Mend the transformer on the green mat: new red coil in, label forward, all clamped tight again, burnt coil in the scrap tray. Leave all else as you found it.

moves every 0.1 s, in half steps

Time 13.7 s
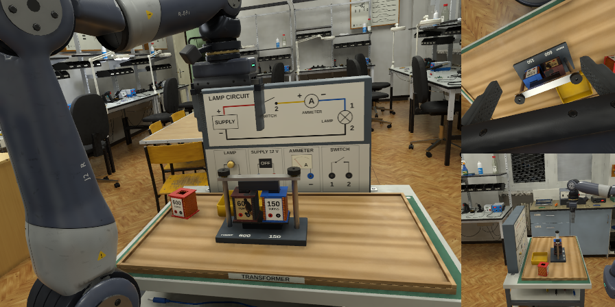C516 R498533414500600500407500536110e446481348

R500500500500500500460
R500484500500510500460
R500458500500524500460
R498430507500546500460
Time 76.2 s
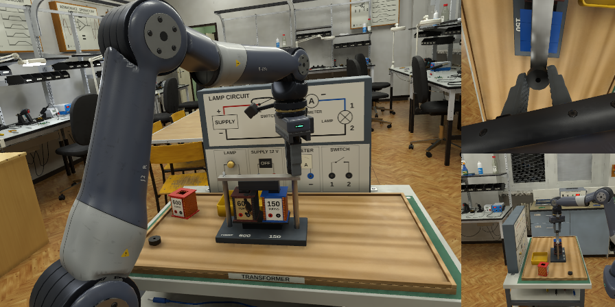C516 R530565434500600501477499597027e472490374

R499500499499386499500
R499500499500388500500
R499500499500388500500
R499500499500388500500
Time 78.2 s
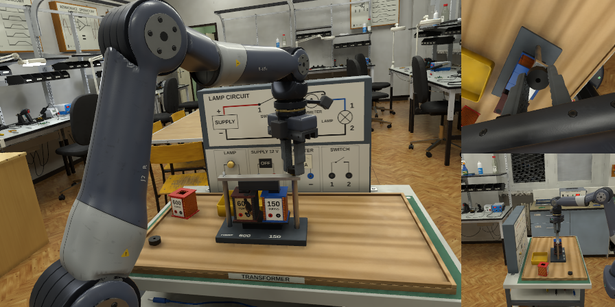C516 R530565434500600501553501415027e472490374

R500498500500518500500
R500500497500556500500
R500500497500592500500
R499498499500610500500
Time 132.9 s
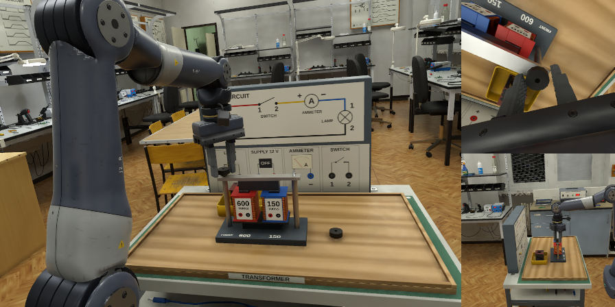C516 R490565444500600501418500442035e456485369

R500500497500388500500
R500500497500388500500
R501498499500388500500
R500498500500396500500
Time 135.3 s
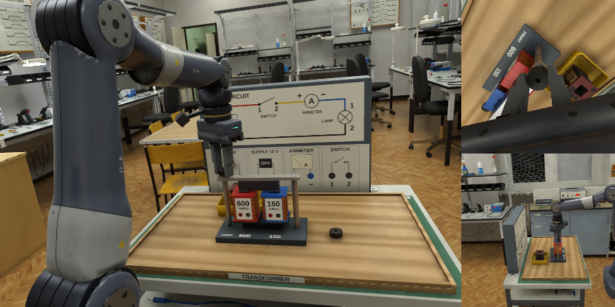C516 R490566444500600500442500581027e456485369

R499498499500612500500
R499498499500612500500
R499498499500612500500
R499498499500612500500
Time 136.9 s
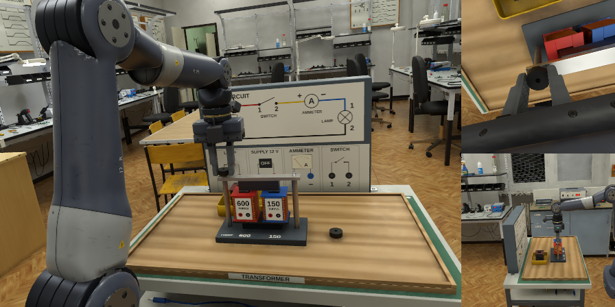C516 R490566444500600501598500480028e456485369

R500498500500444500500
R500500497500408500500
R500500497500392500500
R500498497500388500500
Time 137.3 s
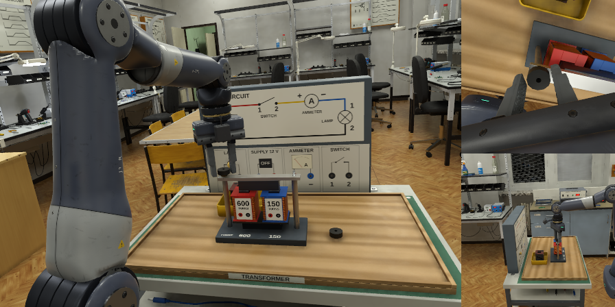C516 R490565444500600501592500538036e455485369

R501500499500390500500
R501500499500388500500
R500500500500388500500
R500498500500388500500
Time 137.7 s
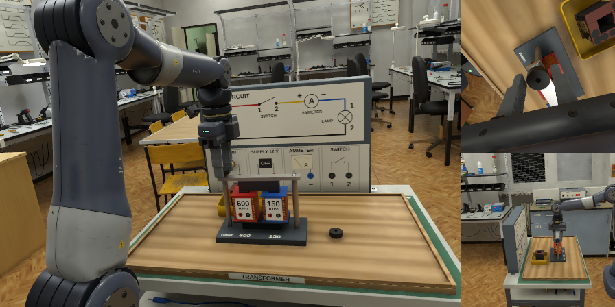C516 R490565444500600501533499594036e456485369

R500498497500390500500
R500500497499388499500
R500500500499388499500
R500500500500388500500
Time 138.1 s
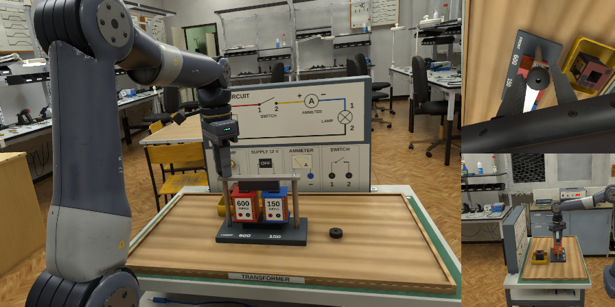C516 R490565444500600501453500588036e456485369

R501498499500388500500
R500498497500388500500
R500500497500388500500
R500500497500388500500
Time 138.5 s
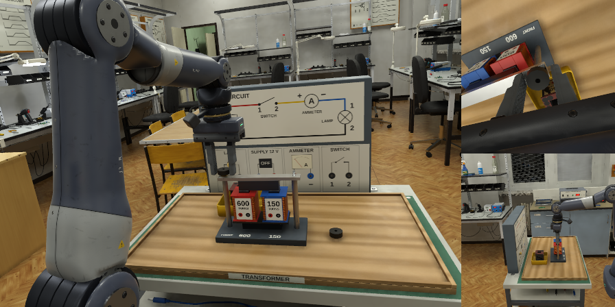C516 R490565444500600501403500524036e456485369

R500498500500388500500
R500498500500388500500
R501500499499388499500
R501500499499388499500
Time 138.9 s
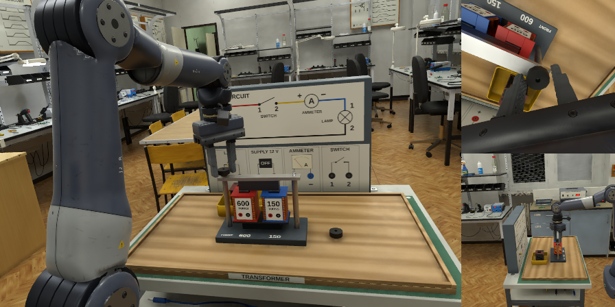C516 R490565444500600501417500444036e456485369

R499500499500388500500
R499498499500388500500
R501498499500388500500
R501500499500390500500
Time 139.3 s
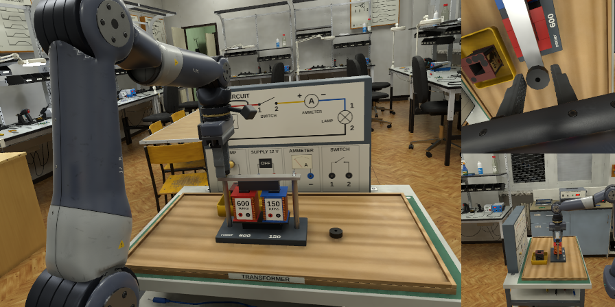C516 R490565444500600501487501401036e456485369

R501500499500390500500
R499498499500396500500
R499498499500436500500
R501500499500476500500
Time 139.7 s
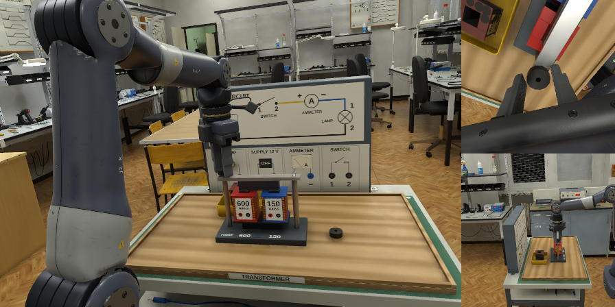C516 R490565444500600501553500415036e456485369

R501500499
hold
R499498499500502500489
R500498497500506500500
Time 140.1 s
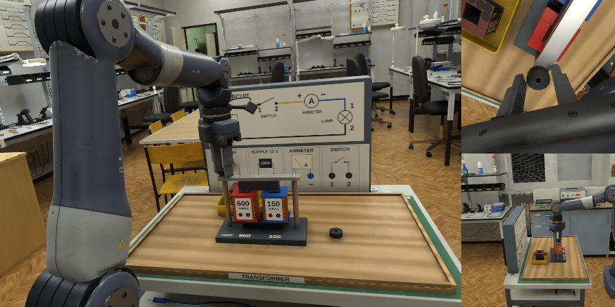C516 R490565444500600500554500416036e456485369

R501500499500518500500
R500500500500554500500
R500500500500592500500
R501500499500608500500
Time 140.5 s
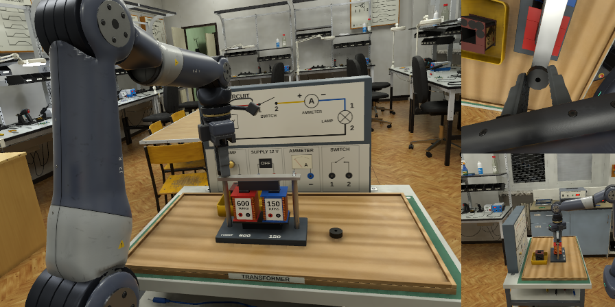C516 R490565444500600500518500402027e456485369

R501500499500610500500
R501500499500612500500
R501500499501612499500
R501500499501612499500
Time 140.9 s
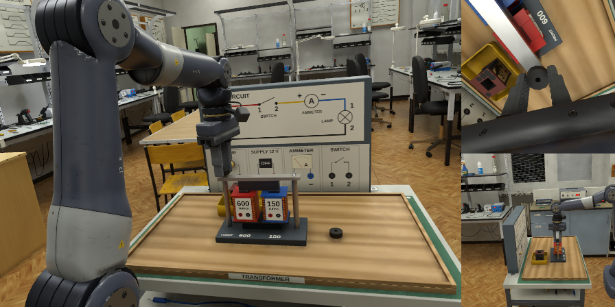C516 R490565444500600500439500421027e456485369

R500500497500612500500
R500500497500612500500
R500500497500612500500
R500500497500612500500
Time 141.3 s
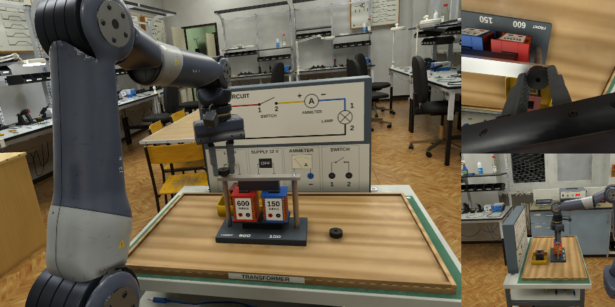C516 R490565444500600500400500492027e456485369

R500500497500612500500
R500500497501612501500
R500500497501612501500
R499500499500612500500
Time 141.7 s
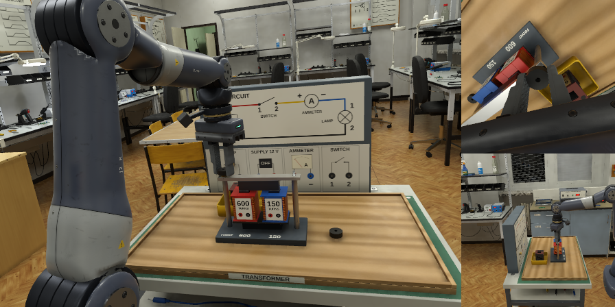C516 R490565444500600501427499569027e456485369

R499500499500612500500
R499500499500612500500
R499500499500610500500
R499500499501612501500
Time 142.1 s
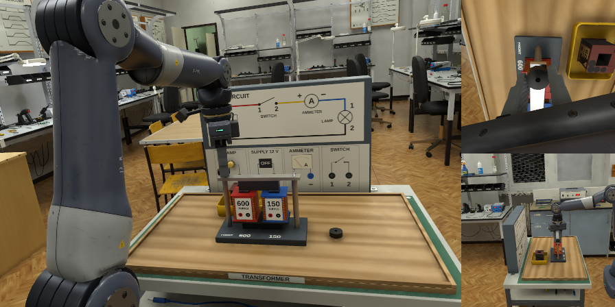C516 R490565444500600500502500600027e456485369

R499500499501612501500
R499500499500612500500
R499500499500614500500
R499500499500612500500
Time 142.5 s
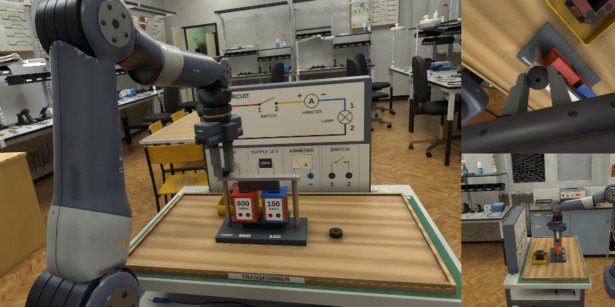C516 R490566444500600500576500565027e456485369

R499500499500612500500
R499500499500612500500
R500500500500602500500
R500500500500566500500
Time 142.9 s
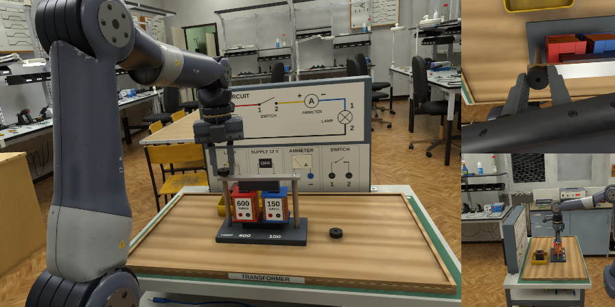C516 R490566444500600500599500490027e456485369

hold
hold
hold
R500500500501494499509
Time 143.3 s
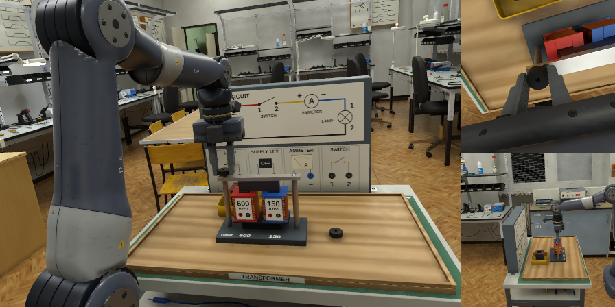C516 R490566444500600500598500480027e456485370

R500500500501482499500
R499500499500444500500
R500500497500408500500
R501500499500392500500
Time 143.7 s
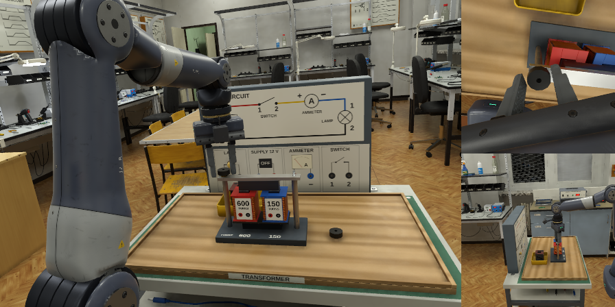C516 R490566444500600501596500529036e456485369

R501498499500388500500
R501498499500388500500
R501498499500386500500
R500500500500386500500
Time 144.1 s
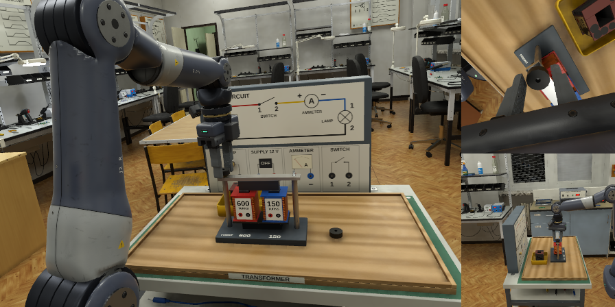C516 R490566444500600501542499591036e456485369

R499500499500388500500
R499500499500386500500
R501498499500388500500
R501500499500386500500
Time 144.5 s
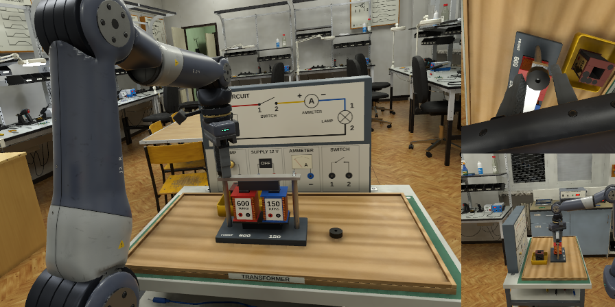C516 R490566444500600501459499591036e456485369

R500500497500388500500
R499500499500388500500
R500498500500388500500
R501498499499388499500
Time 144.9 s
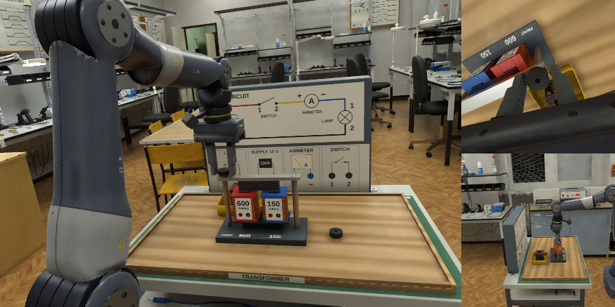C516 R490566444500600501405499531036e456485369

R501500499499388499500
R499500499500386500500
R500500497500388500500
R501498499500388500500
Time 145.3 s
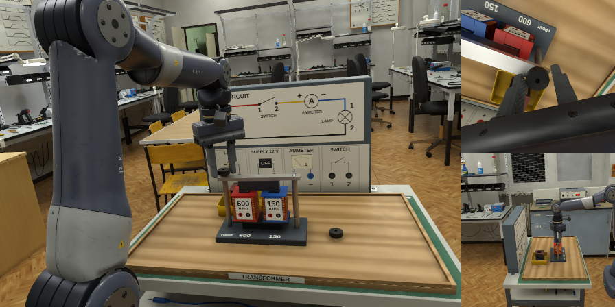C516 R490566444500600500414500449036e456485369

R501498499500388500500
R500500500500386500500
R499500499500396500500
R499500499500434500500
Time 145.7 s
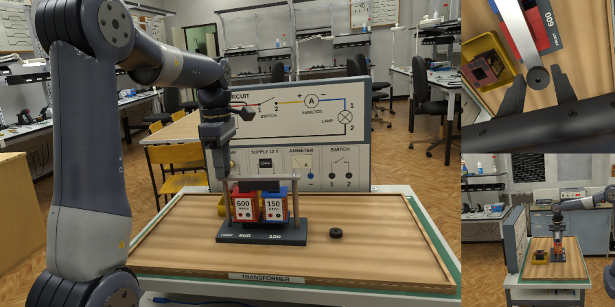C516 R490566444500600500475500403036e456485369

R500498497500476500500
R501498499
hold
R501500499500502500489
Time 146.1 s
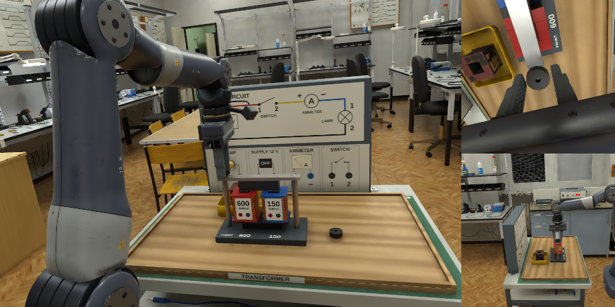C516 R490566444500600500479500402036e456485369

R501500499500506500500
R499500499500518500500
R499500499500554500500
R499500499500592500500
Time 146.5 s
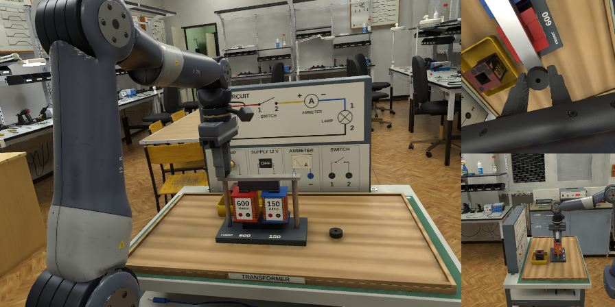C516 R490566444500600500452500412027e456485369

R499500499500610500500
R499500499500612500500
R499500499500612500500
R499500499500612500500
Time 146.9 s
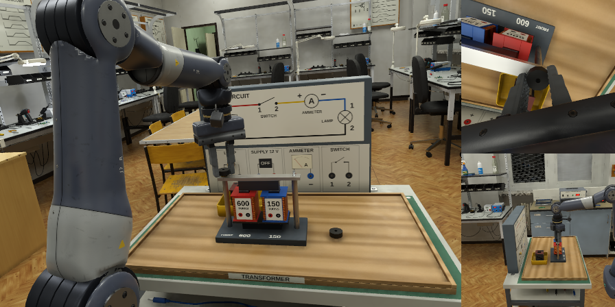C516 R490566444500600500403500477027e456485370

R499500499500614500500
R499500499500614500500
R499500499501612499500
R499500499501614499500
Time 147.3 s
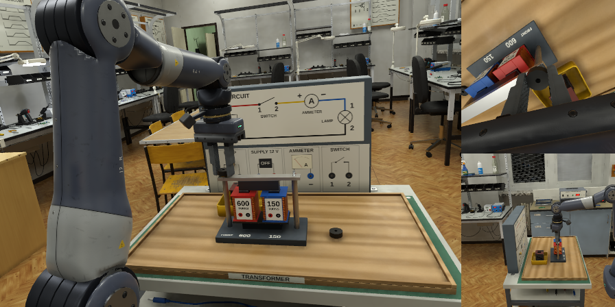C516 R490566444501600500419500558027e456485369

R499500499501614501500
R499500499501612501500
R499500499500612500500
R499500499500614500500
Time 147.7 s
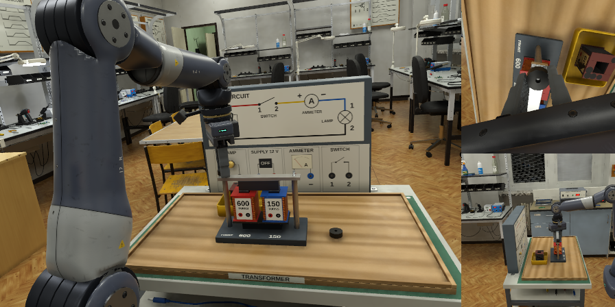C516 R490566444500600500489500599027e456485369

R499500499501614501500
R499500499501614501500
R499500499500612500500
R499500499500612500500
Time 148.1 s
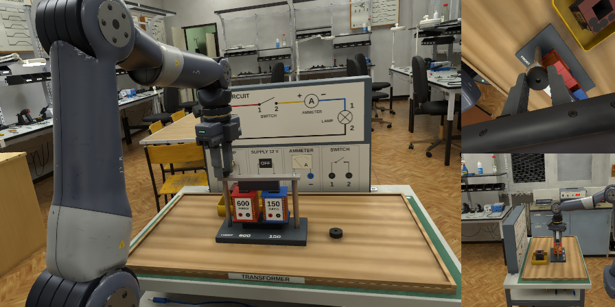C516 R490566444500600500568500574027e456485369

R499500499500612500500
R499500499500614500500
R499500499500614500500
R499500499501606499500
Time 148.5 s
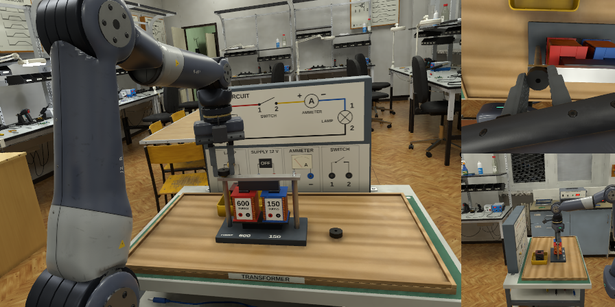C516 R490566444500600500600500499027e456485370

R499500499501566499500
R499500499500524500500
hold
hold
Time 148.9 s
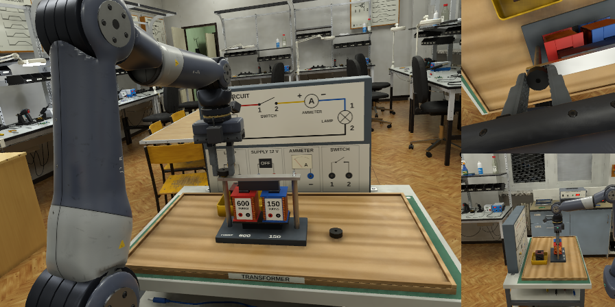C516 R490566444500600500598500479027e456485369

R499500499500494500509
R499500499500480500500
R501500499500444500500
R501498499500408500500
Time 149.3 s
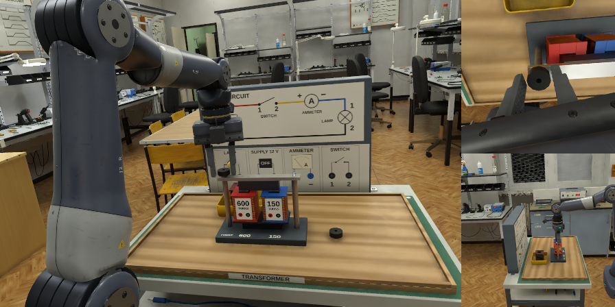C516 R490566444500600500600500508036e456485369

R501498499500392500500
R501498499500388500500
R501500499500388500500
R499500499500388500500
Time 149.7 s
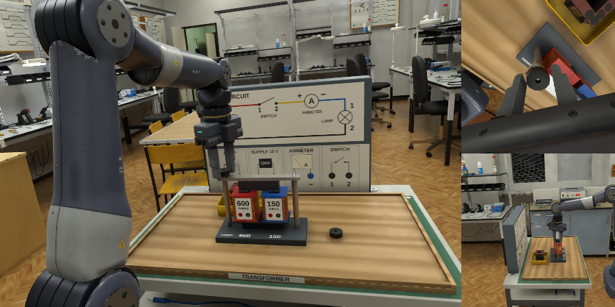C516 R490566444500600501561499579036e456485369

R499500499500388500500
R501498499500390500500
R501498499499390501500
R500500500499390501500
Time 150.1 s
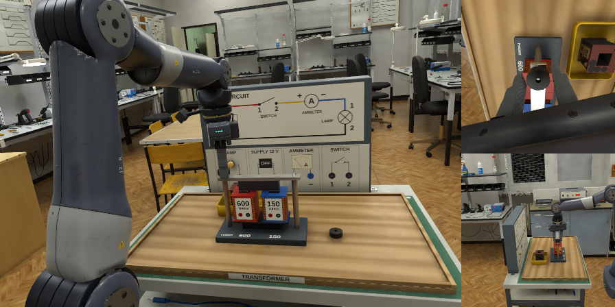C516 R490566444500600500482500598036e456485369

R500500500500388500500
R500498497500388500500
R500498497500388500500
R501500499500388500500
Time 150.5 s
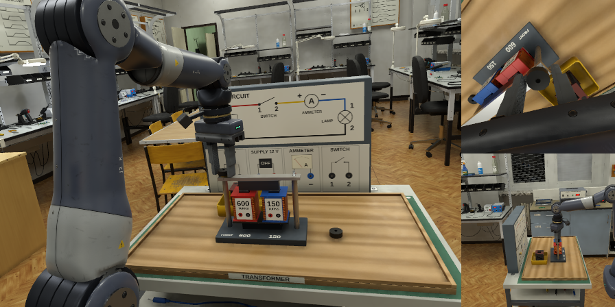C516 R490566444500600501415500553036e456485369

R501500499500388500500
R499500499500388500500
R499500499500388500500
R500498500500388500500
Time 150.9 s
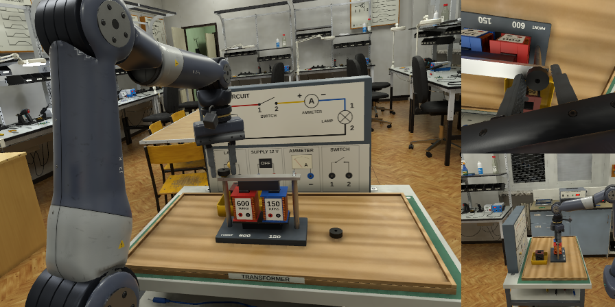C516 R490566444500600501404500471036e456485369

R501498499500390500500
R501500499500390500500
R500500497500388500500
R499500499500388500500
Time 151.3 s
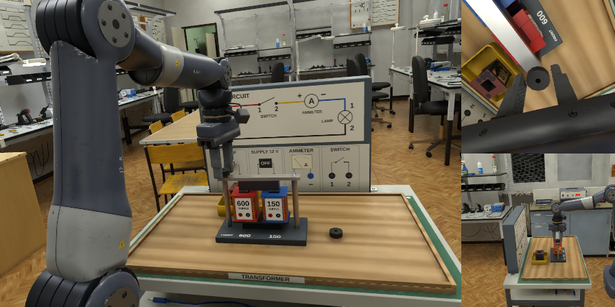C516 R490566444500600500456500410036e456485370

R499498499500388500500
R501498499500388500500
R501500499500388500500
R501500499500394500500
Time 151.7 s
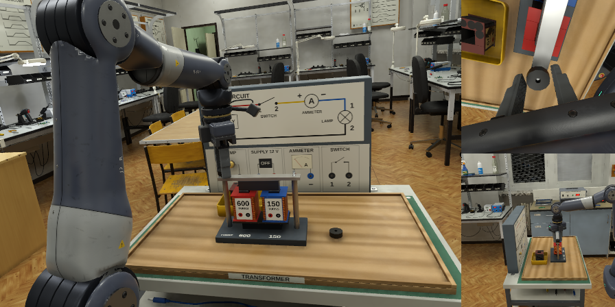C516 R490566444500600500537500407036e456485370

R500500500501434499500
hold
R500498497500496500500
hold
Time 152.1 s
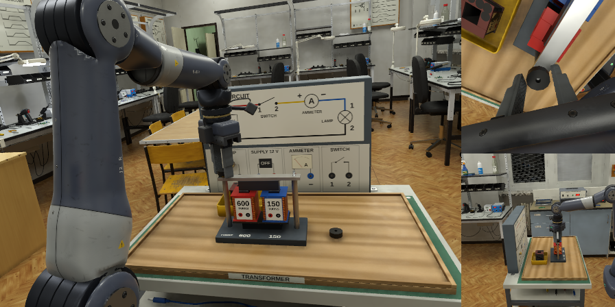C516 R490566444500600500555500417036e456485369

hold
R500500500500508500464
R500500500500520500500
R501500499500554500500
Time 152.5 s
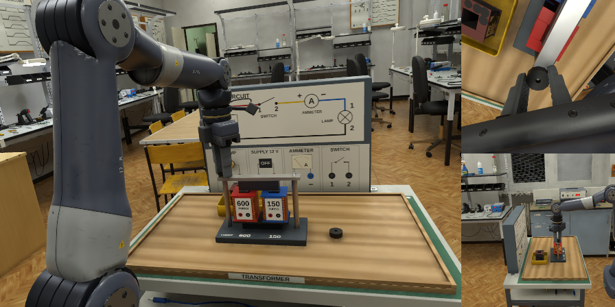C516 R490566444500600500544500410027e456485370

R499498499501590501500
R499498499500606500500
R499498499500612500500
R499498499501612499500
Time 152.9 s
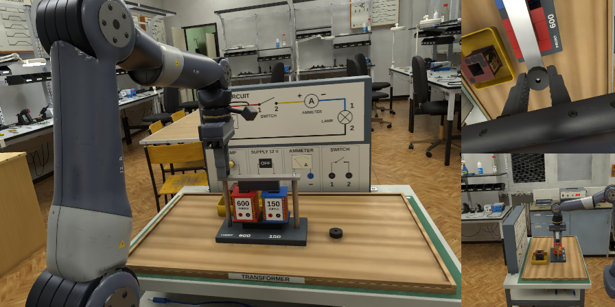C516 R490566444500600500467500405027e456485370

R499498499501612499500
R500498497501610499500
R500498497501610499500
R500498497501610499500
